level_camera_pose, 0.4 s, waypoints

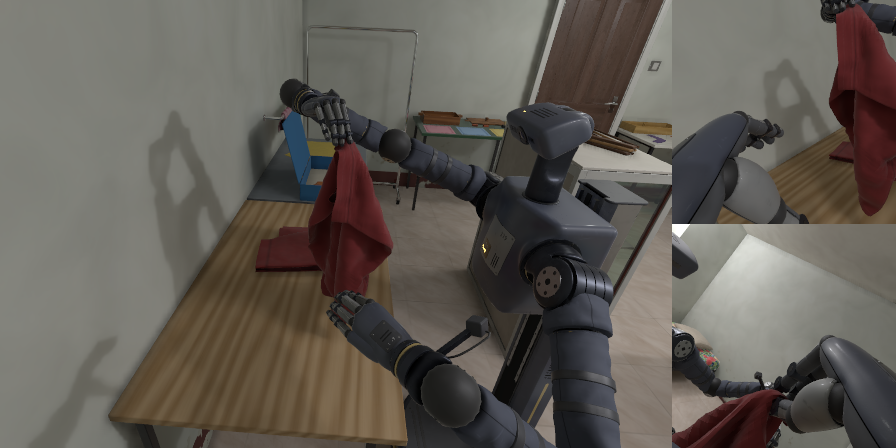R 30 238 800, 39 71 -58, 40 -70 -59, 0, tips 18 37 125, 22 52 126, 2 48 125, -12 46 122, -28 49 109. L 77 476 485, -12 68 73, 71 57 -42, 96, tips 15 12 123, 21 -106 124, 4 -106 125, -13 -107 122, -28 -104 102. Base. Camera 1607, 2 50 87, 100 -4 0
R507559450539571442540430441000t500500500i500500500m500500500r500500500l500500500 L519619371488568573571557458096t500500500i500500500m500500500r500500500l500500500 B500500500

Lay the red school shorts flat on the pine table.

R509559448541571442541429442000t504545475i496474487m503490494r500501500 L517618371496566575573554458072t500482501i500517501m500517500r500517500l501512506
